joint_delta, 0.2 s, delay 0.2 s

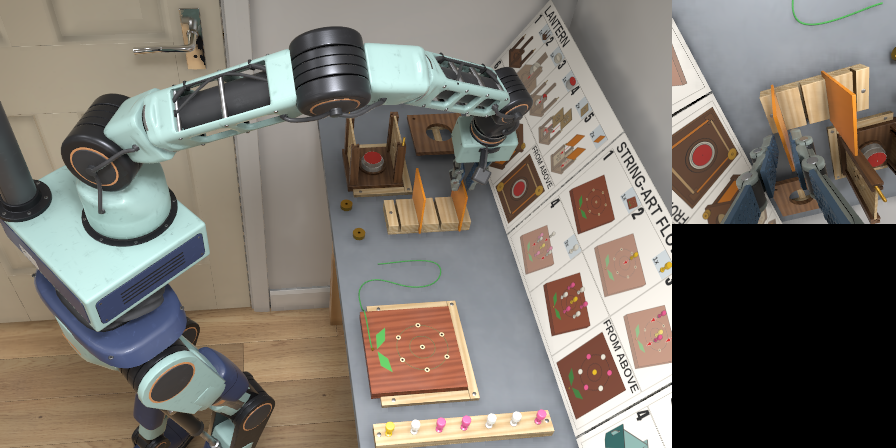R joints 60 57 42 79 -21 53 -72, 565 -284 113, 19 23 -95, -76 65 0, 18. Torso joints 405. Base. Camera -308 -749 1061, 49 44 -75, 69 -72 3

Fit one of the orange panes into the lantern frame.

R496506496502497490501500 B500500500
